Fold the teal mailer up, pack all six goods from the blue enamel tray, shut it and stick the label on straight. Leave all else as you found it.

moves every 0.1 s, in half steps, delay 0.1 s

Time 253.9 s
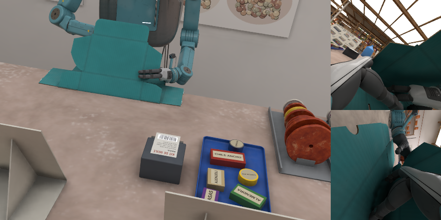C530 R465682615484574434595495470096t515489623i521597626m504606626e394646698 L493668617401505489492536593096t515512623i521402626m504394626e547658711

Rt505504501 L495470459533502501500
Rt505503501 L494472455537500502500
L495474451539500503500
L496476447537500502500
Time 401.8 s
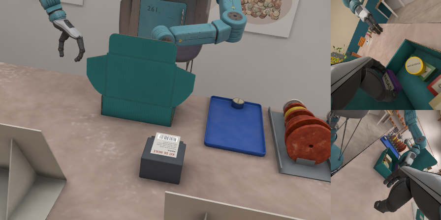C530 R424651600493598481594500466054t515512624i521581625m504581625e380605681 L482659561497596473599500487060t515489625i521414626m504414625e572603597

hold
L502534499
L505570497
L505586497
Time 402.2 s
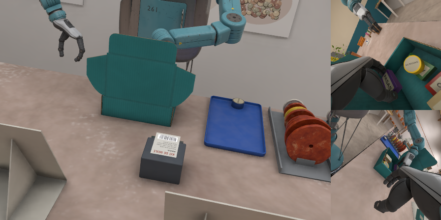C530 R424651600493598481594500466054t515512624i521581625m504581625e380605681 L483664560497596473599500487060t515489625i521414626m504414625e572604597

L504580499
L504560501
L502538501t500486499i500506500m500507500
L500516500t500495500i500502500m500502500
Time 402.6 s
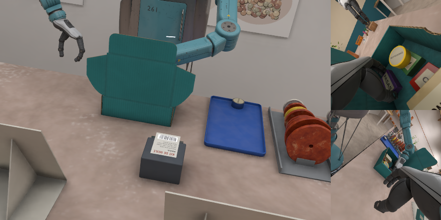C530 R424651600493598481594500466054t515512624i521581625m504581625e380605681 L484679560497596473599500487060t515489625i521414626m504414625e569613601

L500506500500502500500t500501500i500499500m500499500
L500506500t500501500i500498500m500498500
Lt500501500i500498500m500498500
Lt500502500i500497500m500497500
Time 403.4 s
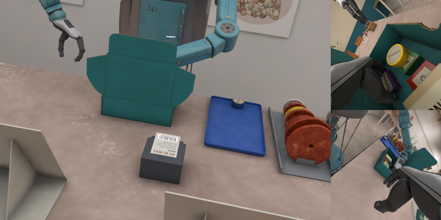C530 R424651600493598481594500466054t515512624i521581625m504581625e380605681 L484680560496596473599500486069t515494625i521410626m504410625e568615601

L502414501t500499500i500502500m500503500e523450477
L509398505i500504500m500505500e533444478
L524406511m500505500
L553434525t500498500i500504500m500504500
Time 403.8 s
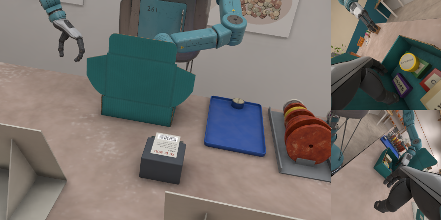C530 R424651600493598481594500466054t515512624i521581625m504581625e380605681 L485663561496596473599500486066t515494625i521413626m504413625e573606598

L578466539t500498500
L593488545t500498500
L597498546t500498500
L597502548t500498500i500502500m500502500
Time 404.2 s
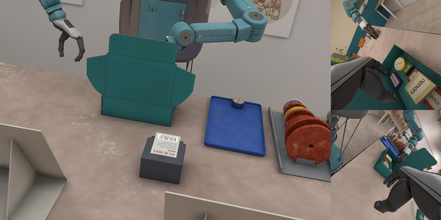C530 R424651600493598481594500466054t515512624i521581625m504581625e380605681 L502656569496596472599500486061t515492625i521415626m504416625e591601599

L597502548t500500499i500501500m499500500e596488544
L597502548t500498500i500502500m500501500e594484549
L597502548t500499500i500499500m500499500e590484557
L599504547i500499500
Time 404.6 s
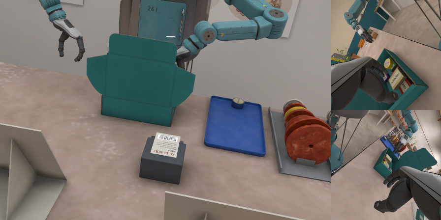C530 R424651600493598481594500466054t515512624i521581625m504581625e380605681 L522656580496596472599500486059t515490625i521417626m504417625e612599609

L600502543
L600506535
L604510523
L607514512
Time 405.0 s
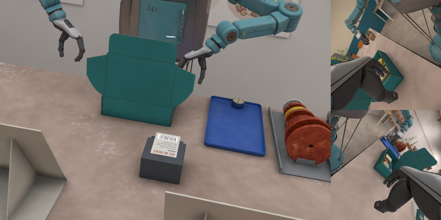C530 R424651600493598481594500466054t515512624i521581625m504581625e380605681 L544656588496596472599500486059t515490625i521416626m504416625e630596624

L607514505
L605516503
L606516501
L608514499
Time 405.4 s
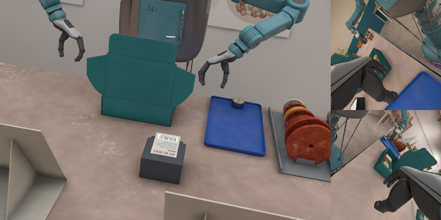C530 R424651600493598481594500466054t515512624i521581625m504581625e380605681 L569660590496596473599500486059t515490625i521416626m504416625e642589644

L606518501
L591538503
L572552502
L542538499
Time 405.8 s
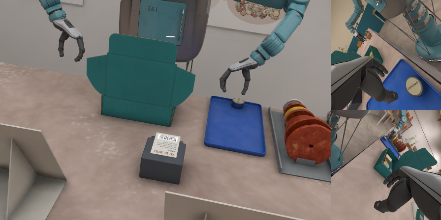C530 R424651600493598481594500466054t515512624i521581625m504581625e380605681 L587665590496596473599500486059t515490625i521416626m504416625e644587651

L515514500
hold
hold
hold
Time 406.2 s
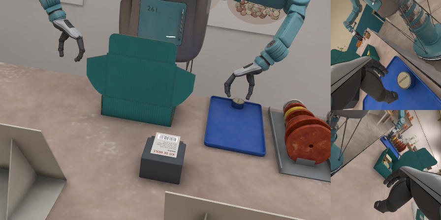C530 R424651600493598481594500466054t515512624i521581625m504581625e380605681 L591669590496596473599500486059t515490625i521416626m504416625e644587652

hold
L507512512
L514524523
L515532527
L514534523
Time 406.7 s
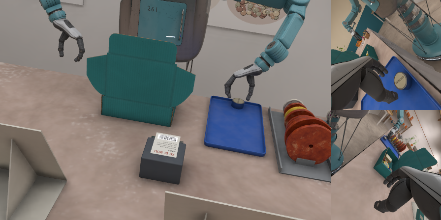C530 R424651600493598481594500466054t515512624i521581625m504581625e380605681 L592671593496596473599500486059t515490625i521416626m504416625e645587653

L510538517
L507538512
L502526507
hold
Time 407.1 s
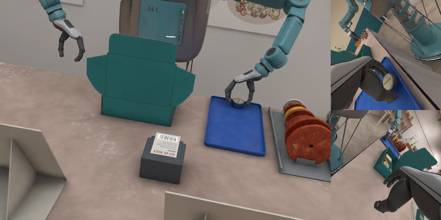C530 R424651600493598481594500466054t515512624i521581625m504581625e380605681 L594679597496596473599500486059t515490625i521416626m504416625e644588653

hold
Lt500498500i500502500m500503500
Lt500493500i500508500m500508500
Lt500489500i500511500m500512500
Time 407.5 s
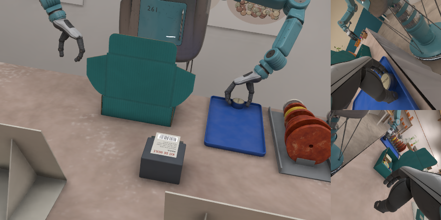C530 R424651600493598481594500466054t515512624i521581625m504581625e380605681 L594680597496596473599500486057t515489625i521417626m504418625e644588652

Lt500489500i500512500m500511500
Lt500499500i500502500m500502500
Lt500494499i500504499m500501499
Lt501485497i500508498m500503498
Lt501479496i500512497m500506498
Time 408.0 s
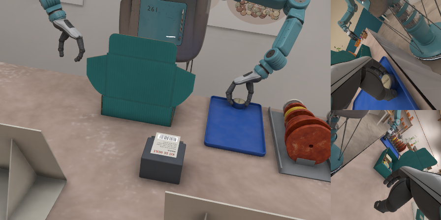C530 R424651600493598481594500466054t515512624i521581625m504581625e380605681 L594680597496596473599500486045t515485625i521425626m504425626e644588652

L500498500
L500488500t501479496i499515497m501508498
L500474500
L500452500
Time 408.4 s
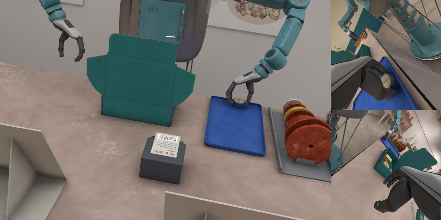C530 R424651600493598481594500466054t515512624i521581625m504581625e380605681 L594679597496596473599500486042t515483624i521425625m504425625e644588653

L500438500
L500456500
L500484500
hold
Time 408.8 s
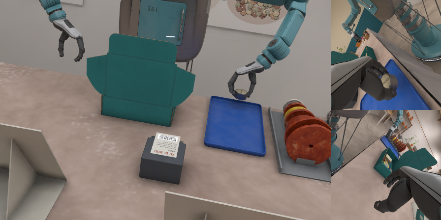C530 R424651600493598481594500466054t515512624i521581625m504581625e380605681 L594669597496596473599500486042t515483625i521426625m504426625e646584657

hold
L470474487
L439452474
L416458466
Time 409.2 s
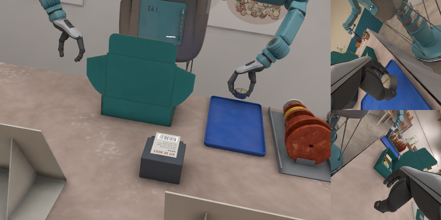C530 R424651600493598481594500466054t515512624i521581625m504581625e380605681 L592667596496596473599500486042t515483625i521426625m504426625e645584656

L407476461
L403484460e476528429
L401486460
L401484460
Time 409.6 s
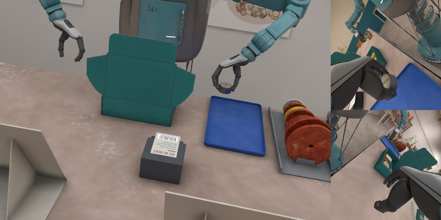C530 R424651600493598481594500466054t515512624i521581625m504581625e380605681 L573661588496596473599500486042t515483625i521426625m504426625e642589645

L401486462
L401486460
L403488462
L401490462
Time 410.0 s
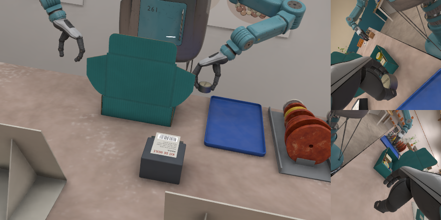C530 R424651600493598481594500466054t515512624i521581625m504581625e380605681 L552657579497596473599500486042t515483625i521426625m504426625e632595627

L401494462e428512430
L401496462e425510435
L400498463e419508440
L400498463t503479495i499514497
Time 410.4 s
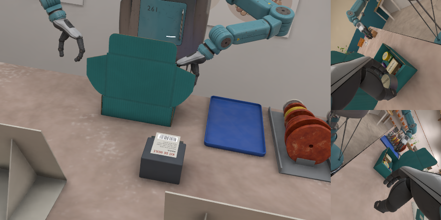C530 R424651600493598481594500466054t515512624i521581625m504581625e380605681 L530656571496596473599500486042t515483625i521426625m504426625e617598612

L405500461
L420510452
L440520448
L469516464
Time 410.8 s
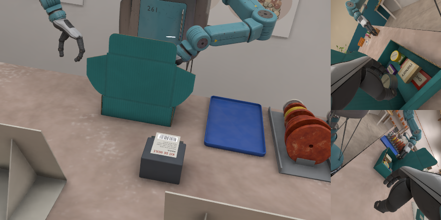C530 R424651600493598481594500466054t515512624i521581625m504581625e380605681 L510657561497596474599500486042t516483624i521426625m504426625e598600601

hold
L502502499
Lt500479496
hold
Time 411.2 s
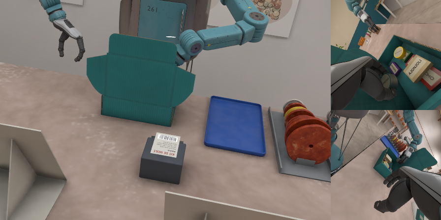C530 R424650600493598481594500466054t515512624i521581625m504581625e380605681 L506659557496596473599500486042t517483624i521426625m504426625e592602600

Le502520507
Le498544514
Le493556519
Le488558520
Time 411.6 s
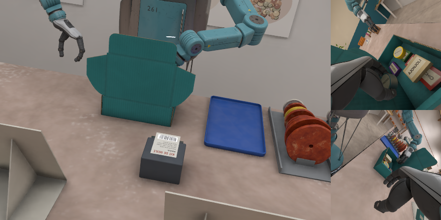C530 R424651600493598481594500466054t515512624i521581625m504581625e380605681 L506659557496596473599500486042t516483624i521426625m504426625e592606601

Le483558522
Le479556523
Le475554524
Le470552525
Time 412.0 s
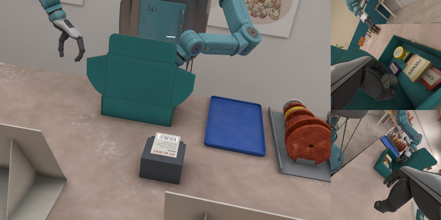C530 R424651600493598481594500466054t515512624i521581625m504581625e380605681 L507659557496596473599500486042t516483624i521426625m504426625e588619606

Le465550528
Le459546528
Le454544529
Le450540530
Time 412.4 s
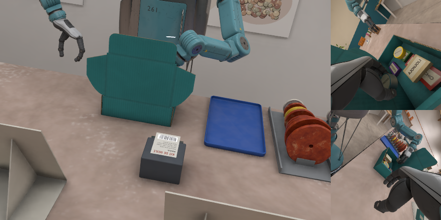C530 R424650600493598481594500466054t515512624i521581625m504581625e380605681 L507659557496596473599500486042t516483624i521426625m504426625e581629611

Le451532528
hold
L499500502
hold
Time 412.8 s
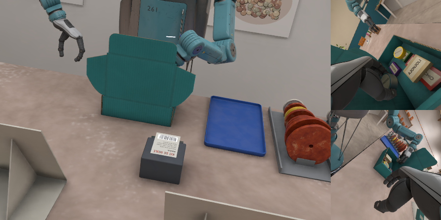C530 R424650600493598481594500466054t515512624i521581625m504581625e380605681 L506659557496596473599500486042t516483624i521426625m504426625e572636616

hold
R509494490498490499500 L500534500e511506505
R517486478496482499500 L500570500e523508508
R520484472496478501500 L502588501e524508511
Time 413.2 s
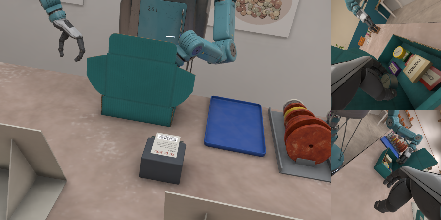C530 R425650599494598480595500468054t515512624i521581625m504581625e380606679 L506661557496596473599500486042t516483624i521426625m504426625e573636616

R520484474496476501500 L502580501e513510514
R519484476494478500500 L502560501
R520484474494478498500 L500538500t501484497i500510498m500506499
R520484474496478499500 L500518500t500495500i500503500m500502500
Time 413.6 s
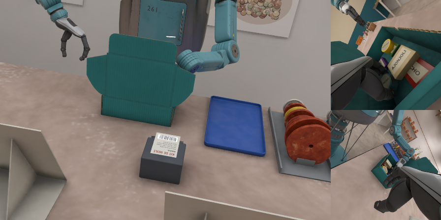C530 R429647593497597476599499485054t515512624i521581625m504581625e384611671 L507678557496596473599500486042t516483624i521426625m504426625e575638619

R518486474496478501500 L500498500t500501500i500499500m500499500
R518486474496478501500 L501464502498508501500t500501500i500499500m500499500
R518486474494478498500 L503430505496518501500t500501500i500498500m500498500
R517486476494478498500 L502416507496522501500t500502500i500498500m500498500
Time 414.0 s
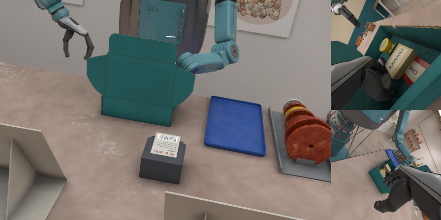C530 R434643587502596472600498502054t515512624i521581625m504581625e388614662 L507677557495596472599500484046t516485625i521424625m504424626e576638619

R517484476496478501500 L504414507498522501500t500505500i500495500m500494500
R516484473496478501500 L510418509498522501500t500504500
R516486473496478501500 L518422509497522503500t500502500
R516486473494478500500 L540434513497522503500
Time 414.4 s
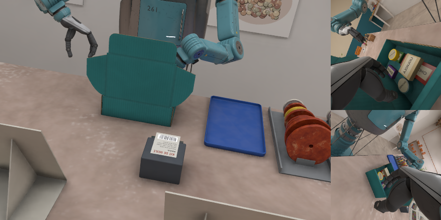C530 R437640582507595470598498518054t515512624i521581625m504581625e392615653 L508659559490595470595500468054t516489625i521420625m504419626e578632613

R517486476494478498500 L564448518498522501500t500499500i500499500
R517486476496478499500 L576458519498522501500
R516484473496478501500 L578462520498524501500
R514484471496478501500 L580462518498522501500
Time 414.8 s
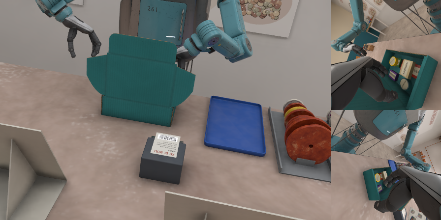C530 R441637576513594468594498535054t515512624i521581625m504581625e397613644 L519647563483594470588501453055t516489625i521418625m504418626e587629612

R516486471496480501500 L579462516498522501500
R519484464496488501500 L572462502498518501500
R521486456498496499500 L563462483498512499500e532464488
R518494451 L544466454500506500500e516450473
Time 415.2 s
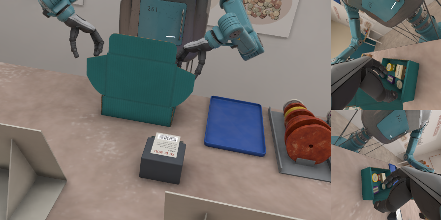C530 R445634569518593467588500547054t515512624i521581625m504581625e404610635 L535638565477593470580500439055t516488625i521418625m504418626e598625613

R517502449 L521474433
R521508454 L496488426
R533510464 L472504432
R543510479 L446512456
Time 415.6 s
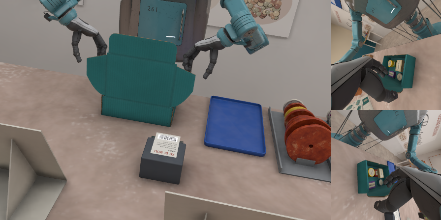C530 R450634559518593468588499548054t515512624i521581625m504581625e412606626 L541633553476593471578501437055t516488625i521418625m504418626e596615606

R546508490499502502500 L431514480498496499500
R535504502498516499500 L448508502499484502500
R518500509499530496500 L476500512500470506500
R509498513500536494500 L493498517502462507500
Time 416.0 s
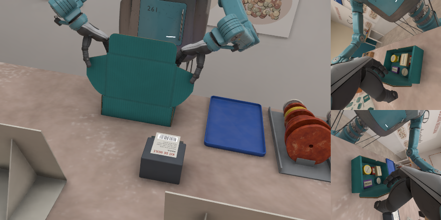C530 R458635557516593466591500541054t515512624i521581625m504581625e414609626 L529635548478593470582501443055t516488625i521418625m504418626e589616604

R509498513500536494500 L496498515502462507500
R509498513500536494500 L494500515502462509500
R509498513500536492500e472520534 L492500514499462510500
R509498513498534491500m499501500 L492498514500462508500
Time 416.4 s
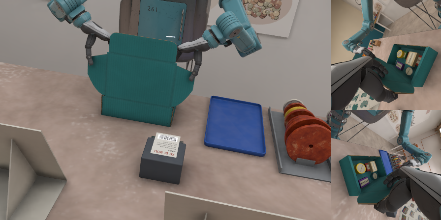C530 R460635559510592463598496518055t515511624i521581625m505581625e410614632 L528635550481592466594506466056t515489625i521418625m504418626e593621608

R509498511498532493500 L490498512500466508500t500499500
R509498507499520496500 L492498508500478506500
Rt502503501
R502498501501502498500 Lt501498500
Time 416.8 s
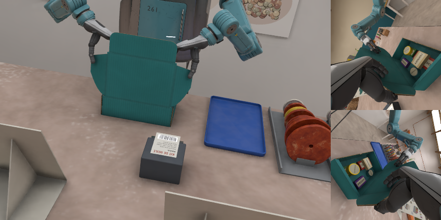C530 R461635561506592460600492497056t514510624i521581625m504581625e406617637 L527634553485591461599511488056t514490624i521418625m505419625e596626613

R500500500 L500500500t502497500
Rt502504500
R502500501500502500500t501505500i500496500m500498500 L499500502500498500500m499499500
R507500504499514498500t501512499i500492499m500496499 L494500507499484502500t502497500
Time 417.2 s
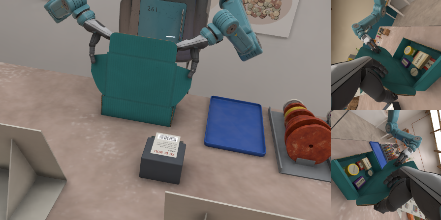C530 R461634561507592460599491496057t514510625i521581625m504582625e406617637 L526634553485591461599512489056t514489624i521418625m504419625e596627613

R513500506497528495500t501516498i500489499m500494499 L487500511498472506500
R514498508496534493500t501510499i500495499m500497499 L482498514498472508500m499498500
R516498509496534493500t501507499i500496500m500495500 L479498515500476508500t502497500
R523498508498528493500t501503500m500495500 L477498514500478506500t502497500
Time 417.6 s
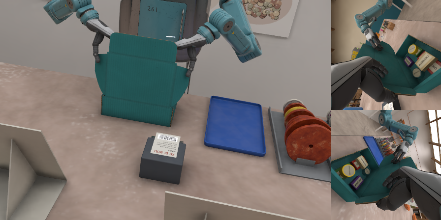C530 R463634562503591458597487479040t514520624i521572625m504577624e404620641 L525634555488590459599515503056t515489624i521418625m504418625e596630616

R524498509497522495500t501502500i500500501m500497500 L476498512498480506500
R527498506497520495500t501497501i500507501m500503501 L473500509498480506500t502496500m501501500
R528498504497520495500t502492500i500511500m500509501 L472498504498480506500
R527500501499518496500t502493500 L473498501498482506500
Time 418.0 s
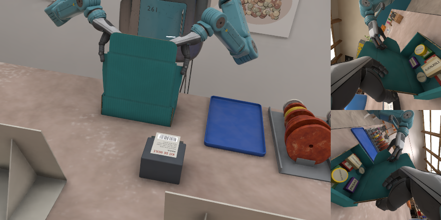C530 R467634564499590456591483462042t514516624i521572625m504574625e405623643 L520634557491590457596519519057t515490624i521418625m504417625e593633618

R528500497499518496500t503496500i500505500 L473500499499482504500
R528502496497520495500t504500500 L472500496499480504500
R525502493497520495500 L479498494499482504500t502496500m499497500
R524502488497520495500t505504500 L509498496504496501500
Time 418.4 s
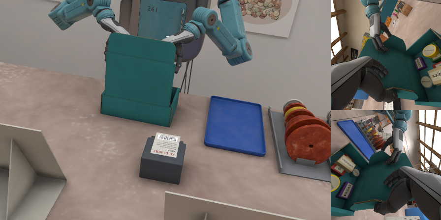C530 R473633563496589455584479450060t513507624i521582625m504582625e409626641 L515633556494589455592522532054t515488624i521418625m505420625e588635618

R520500489499518498500t505505500 L542498497509508496500t501498500i500503500m499502500
R490500499504504501500t504506500 L556492493512514495500t500501500i500508500m500510500
R456498508510490501500t503506500 L550478493512514495500i500512500m500512500
R436492513514486502500t502506500m499500500 L527446506t500495500i500501500m500498500
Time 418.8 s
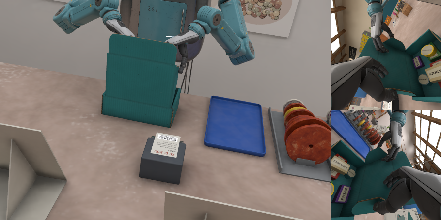C530 R475633562493589456578477442058t516509624i521582625m505582625e412628640 L521633556494591460593520530050t515487624i521421625m504422625e592633617

R440484512515488498500t500505500 L509424519504496501500t501486498i500501499m500496499
R453476512517500490500 L499428518503482505500t501476496i499509498m500502499
R468468512522510481500t498499500 L492448512506470508500t501480496m500507499
R474466509525516478500t498498500 L486460506507466510500t499504502i500499501m500500501
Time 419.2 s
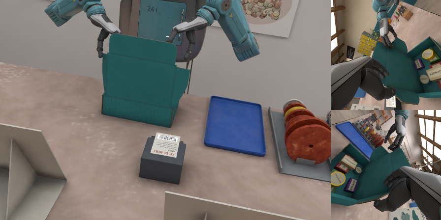C530 R463630565498594465581481445053t518514624i521582625m504582625e404622643 L525619558494593463592519533033t516474623i521429625m504424624e593627612

R478464504525518476500 L482462503506466510500t499509503i501497501m500502501
R476464495525518476500 L479464500506466510500t500504501i501500500m500500501
R474466489524516475500t499499500 L477464500506464510500t501490497i500508498m500504499
R469478477524516475500m501500500 L476466497506464510500t500501500i500499500m501500500
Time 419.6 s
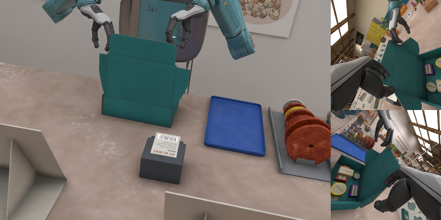C530 R458623566512598483570479432054t516513624i521582625m504582625e403618641 L521611559496594466579523556029t515474624i521431625m504428625e586624608

R468490468525516478500 L472468496506466510500i500497501m500502500
R469504462525518478500 L471472492506466510500t499507502
R473516463523518477500 L470474489506466510500e457472482
R480530469523518477500 L469478483506466510500e469462479
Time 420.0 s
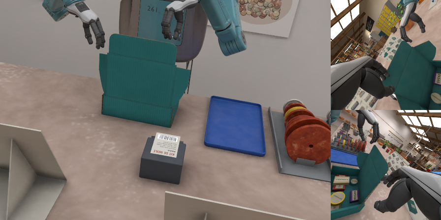C530 R452620561528596499557482420055t515512624i521582625m505582625e405615637 L515604558497595470560526576029t515474624i521431625m504430625e576619604

R487538473523516477500 L471480477506464510500e477458479
R493544479524516475500 L475486472506464510500e478460481
R498544485524518475500 L476492468505466512500e479462486
R503544488523518477500 L479500465505466512500e482466489
